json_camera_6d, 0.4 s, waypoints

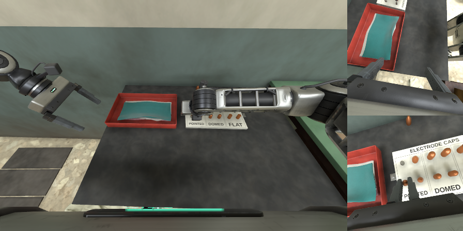R 87 -15 528, 1 12 99, 100 2 -1, 15. L -296 -7 403, 57 53 63, -6 79 -61, 109. Base. Head 0 52. Camera 459, 0 -61 -79
{"right": {"position": [0.087, -0.015, 0.528], "rotation": [0.018, -0.993, 0.118, 1.000, 0.017, -0.013], "gripper": 0.015}, "left": {"position": [-0.296, -0.007, 0.403], "rotation": [0.819, -0.311, -0.482, -0.060, 0.790, -0.611], "gripper": 0.109}, "base": [0.000, 0.000, 0.000], "head": [-0.001, 0.909]}

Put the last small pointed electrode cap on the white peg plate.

{"right": {"position": [0.087, -0.013, 0.532], "rotation": [0.018, -0.993, 0.118, 1.000, 0.017, -0.013], "gripper": 0.000}, "left": {"position": [-0.296, -0.007, 0.403], "rotation": [0.819, -0.311, -0.482, -0.060, 0.790, -0.611], "gripper": 0.109}, "base": [0.000, 0.000, 0.000], "head": [-0.002, 0.907]}
